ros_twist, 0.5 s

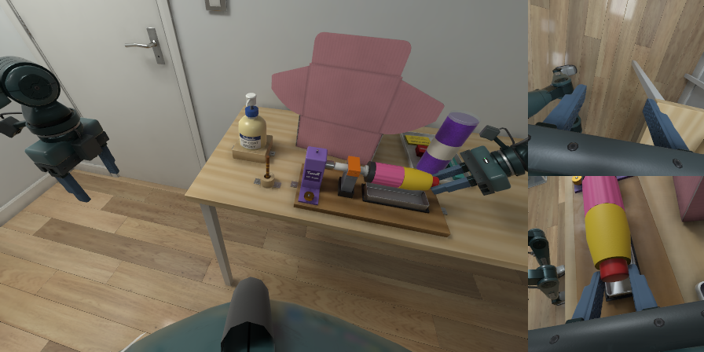R 492 -468 98, 21 69 -69, 95 -30 -1, 31. L 460 328 181, 0 0 -100, 96 -28 0, 74. Base. Head -3 44. Camera 110 -6 521, 72 -3 -70, -5 -100 0

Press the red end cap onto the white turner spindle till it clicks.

right_twist: {linear: {x: -0.011, y: -0.029, z: 0.004}, angular: {x: 0.00, y: 0.00, z: 0.00}}
right_gripper: {position: 0.001}
left_twist: {linear: {x: 0.000, y: 0.000, z: 0.000}, angular: {x: 0.00, y: 0.00, z: 0.00}}
left_gripper: {position: 0.074}
cmd_vel: {linear: {x: 0.000, y: 0.001}, angular: {z: 0.004}}
head: {pan: 0.00, tilt: 0.00}
